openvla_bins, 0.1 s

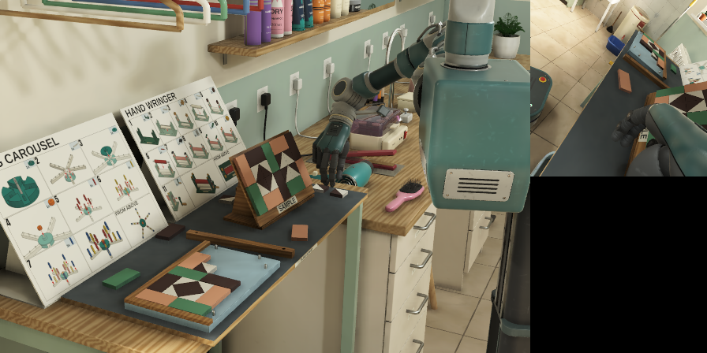R 175 4 1916, -3 95 31, -47 26 -85, 47, tips 15 16 124, 24 77 125, 7 78 125, -10 40 66, -21 39 59. Base. Camera 1609, 1 -94 -34

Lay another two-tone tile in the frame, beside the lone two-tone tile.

132 129 136 128 128 128 126 128 128 128 128 128 128 128 128 128 128 128 128 128 128 128 128 128 128
